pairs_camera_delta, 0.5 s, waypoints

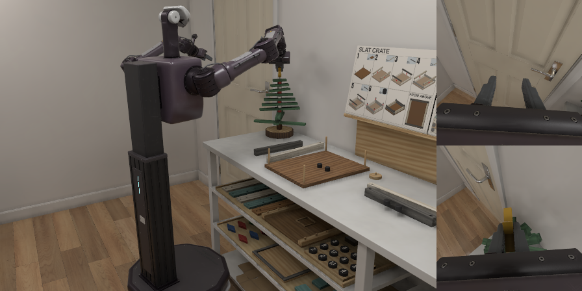R 337 -419 2220, 16 46 87, 98 2 -19, 14. L -68 -530 2477, 59 17 79, 77 16 -61, 44. Base. Camera 668, -4 -95 -30

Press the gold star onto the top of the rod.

R: position x=+0 y=+8 z=+2 grip=-14 | L: position x=+0 y=+0 z=+0 | base forward=+0 left=+0 turn_left=+0.0
